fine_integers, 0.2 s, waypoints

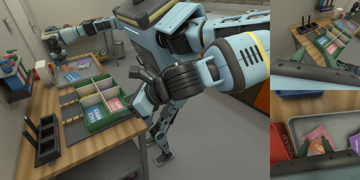R 568 -594 844, 0 -1 -100, -99 -16 0, 43. L 359 364 1046, 55 -61 -57, -73 -68 2, 60. Base. Camera 440 701 1352, -29 -75 -59, -90 42 -9
56767,-59445,84443,23842,-20373,165,4307,35874,36401,104620,22862,-9755,11848,6009,0,0,0

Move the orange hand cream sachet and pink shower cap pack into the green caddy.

56834,-59345,84291,23844,-20373,163,307,35877,36401,104603,22863,-9755,11845,6009,-5,-11,0
